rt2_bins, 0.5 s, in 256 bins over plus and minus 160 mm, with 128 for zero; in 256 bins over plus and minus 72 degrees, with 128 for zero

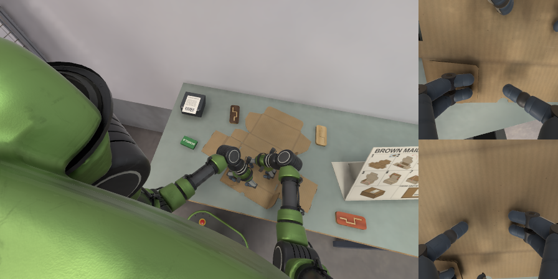R 473 -12 11, 0 0 -100, 0 -100 0, 59, tips 0 -38 137, 12 37 138, -12 37 138. L 374 36 16, 0 -10 -100, 0 -100 10, 40, tips 0 29 130, 12 -27 131, -12 -29 132. Base. Camera 83 33 926, 39 25 -89, 53 -85 0

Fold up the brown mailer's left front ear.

0 128 128 127 128 128 128 120 128 128 128 128 128 128 128 128 128 178 163 153 128 128 128 175 128 128 128 128 128 128 128 129 127 128 128 128
